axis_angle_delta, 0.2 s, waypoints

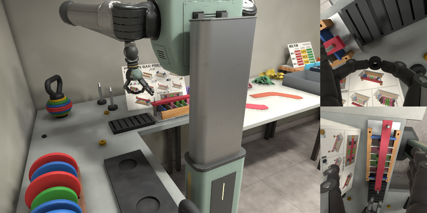R 423 -210 260, 0 0 -100, -99 -15 0, 126, tips 0 -76 145, 23 74 147, 0 74 147, -23 74 147. L 434 122 152, -2 -4 -100, 51 86 -4, 18, tips 0 21 128, 23 -91 139, 0 -14 130, -23 -88 140. Base. Camera -649 457 548, 84 -37 -39, -42 -91 -4

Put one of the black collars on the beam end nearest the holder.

right position: 0.0 0.0 0.0; rotation: -0.39 -0.29 -0.87 0.2; gripper: 12.6; thumb: 0.0 0.1 0.0; index: 0.0 -0.1 0.0; middle: 0.0 -0.1 0.0; ring: 0.0 0.0 0.0
left position: -0.6 -1.5 1.1; rotation: 0.01 0.02 -1.00 3.5; gripper: 0.4; thumb: 0.0 -0.2 -0.1; index: 0.0 0.0 0.0; middle: 0.0 0.4 -0.2; ring: 0.0 -0.4 -0.3
base: 0.0 0.0 -0.1
